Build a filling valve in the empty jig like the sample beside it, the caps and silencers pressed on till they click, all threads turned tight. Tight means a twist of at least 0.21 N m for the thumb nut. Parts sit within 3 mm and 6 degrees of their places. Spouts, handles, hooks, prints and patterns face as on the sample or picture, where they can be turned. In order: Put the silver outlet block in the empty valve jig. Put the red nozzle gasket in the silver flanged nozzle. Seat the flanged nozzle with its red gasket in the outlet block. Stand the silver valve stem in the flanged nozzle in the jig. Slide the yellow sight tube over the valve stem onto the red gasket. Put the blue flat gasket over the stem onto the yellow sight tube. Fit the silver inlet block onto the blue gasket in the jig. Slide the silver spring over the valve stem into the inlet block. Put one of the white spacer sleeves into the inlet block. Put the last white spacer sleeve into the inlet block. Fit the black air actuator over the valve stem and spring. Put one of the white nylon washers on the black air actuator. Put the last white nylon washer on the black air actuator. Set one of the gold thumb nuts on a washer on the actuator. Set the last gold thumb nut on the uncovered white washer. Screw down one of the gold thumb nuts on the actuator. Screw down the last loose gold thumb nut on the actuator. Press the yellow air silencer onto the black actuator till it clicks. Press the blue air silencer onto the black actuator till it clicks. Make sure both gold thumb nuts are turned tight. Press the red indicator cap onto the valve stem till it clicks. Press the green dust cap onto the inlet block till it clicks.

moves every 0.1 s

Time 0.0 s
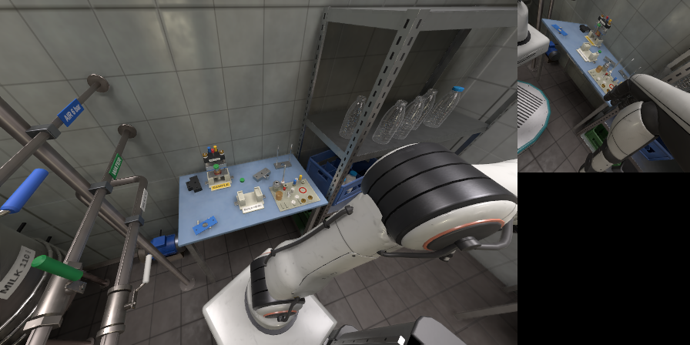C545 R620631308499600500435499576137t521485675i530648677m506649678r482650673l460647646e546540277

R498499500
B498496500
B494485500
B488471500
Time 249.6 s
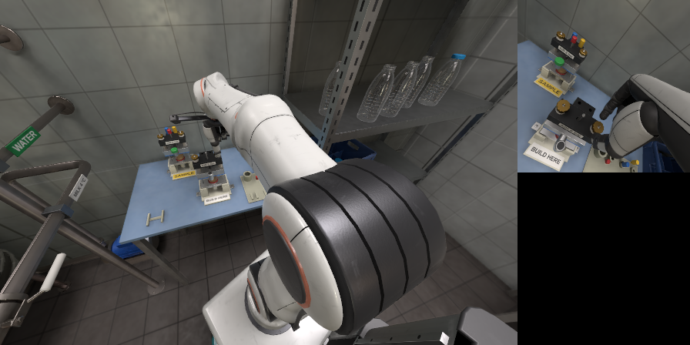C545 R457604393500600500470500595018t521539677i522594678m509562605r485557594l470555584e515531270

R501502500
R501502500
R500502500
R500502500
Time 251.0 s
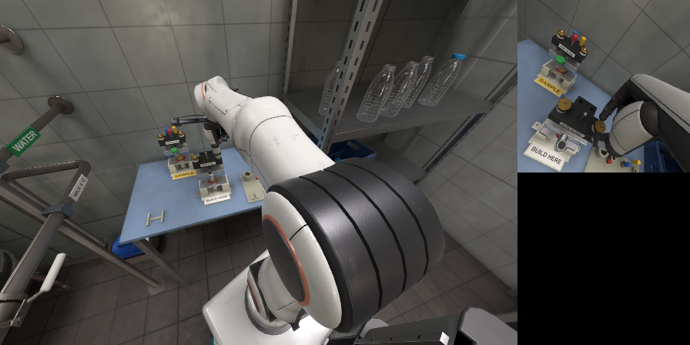C545 R457606393500600500470500595013t522542677i522590679m509562605r485557594l470555584e515531270

Rt500500499i500493500
Rt500502499i500497499
Rt500506499i501494498m500500499r500500498l500500499
Rt500510498i501492497m500500495r500500496l501500496
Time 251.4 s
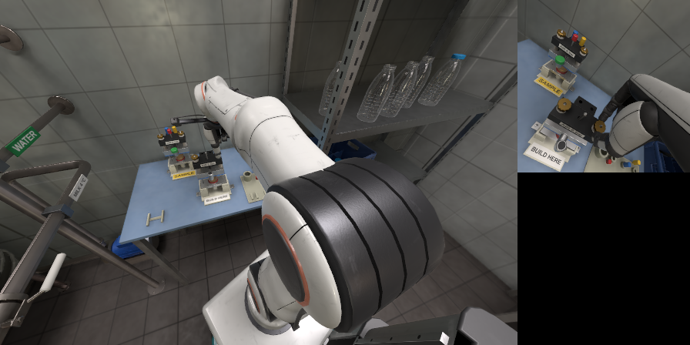C545 R457606393500600500470500595011t521542677i522587678m509562605r485557594l470555584e515531270

Rt501512497i502490497r500500496l501501496
Ri501490497m500500495r500500496l501501496
Rm500500496r500500496l501501496
Rm500500496r500501496
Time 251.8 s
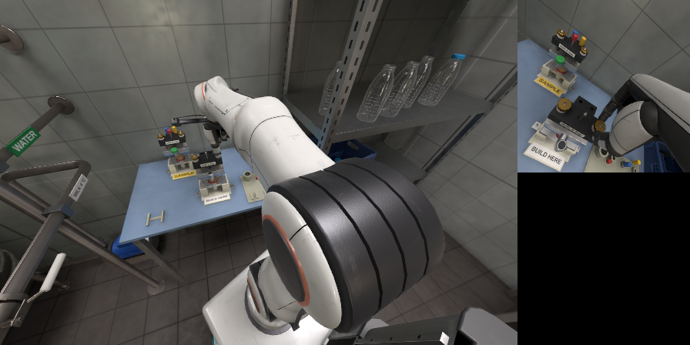C545 R457606393500600500470500595010t521543676i522587678m509562599r486557588l470557579e515531270

Rm500500496r500501496l500501497
Rm500500496r500501496l500501497
Rm500500496r500501496l500501497
Rm500500496r500501496l500501497
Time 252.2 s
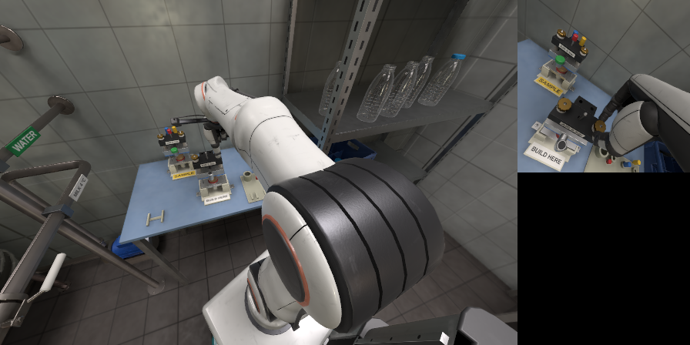C545 R457606393500600500470500595010t521543676i522587678m509562594r486558583l469558575e515531270

Rm500501496r500501497
hold
Rm500501498r499502499l500501499
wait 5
Rt501505499i501495499m500500502r500500501l500500501
Rt500496500i500504500m500500503r500499503l500499502
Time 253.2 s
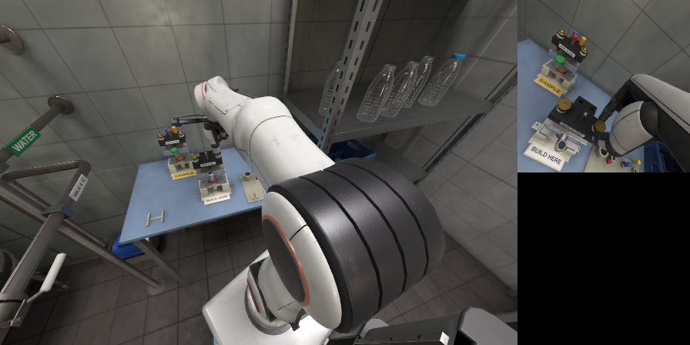C545 R457606393500600500470500595011t521543676i522587678m509564590r485560580l468560572e515531270

Rt498495500i502505500m500499504r500499504l501499503
Rt492498500i508502500m500500504l501499503
Rt485503500i514497500m500500503r500500503
Rt483508500i515492500m500500502l501500502
